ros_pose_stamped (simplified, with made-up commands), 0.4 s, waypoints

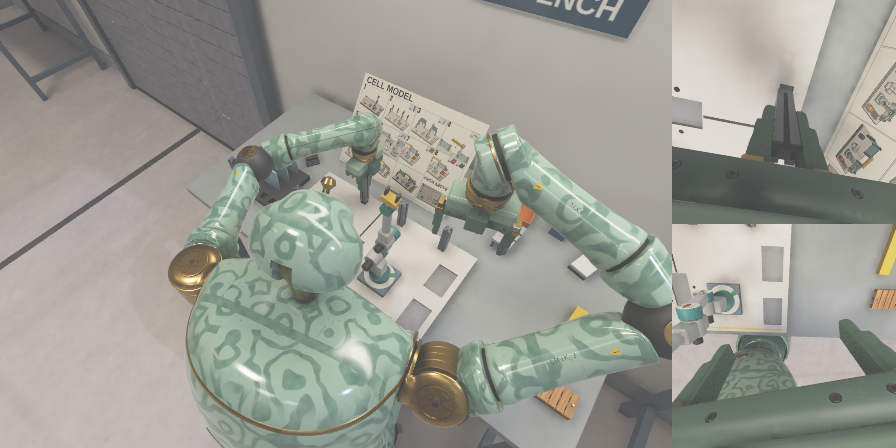R 365 -214 317, -1 0 -100, 0 -100 0, 110. L 600 97 85, -1 0 -100, 96 -27 -1, 20. Base. Camera -62 -183 909, 49 29 -82, 43 -90 -7
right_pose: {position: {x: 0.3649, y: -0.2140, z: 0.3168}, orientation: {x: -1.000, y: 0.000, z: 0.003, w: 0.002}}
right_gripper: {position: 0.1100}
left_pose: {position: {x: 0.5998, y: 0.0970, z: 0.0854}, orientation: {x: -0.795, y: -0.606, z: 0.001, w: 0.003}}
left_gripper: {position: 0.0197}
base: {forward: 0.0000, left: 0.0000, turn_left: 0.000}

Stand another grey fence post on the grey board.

right_pose: {position: {x: 0.3645, y: -0.2139, z: 0.3164}, orientation: {x: -1.000, y: 0.000, z: 0.000, w: 0.000}}
left_pose: {position: {x: 0.6021, y: 0.0994, z: 0.0759}, orientation: {x: -0.795, y: -0.606, z: 0.002, w: 0.002}}
left_gripper: {position: 0.0127}
base: {forward: -0.0004, left: -0.0002, turn_left: 0.000}
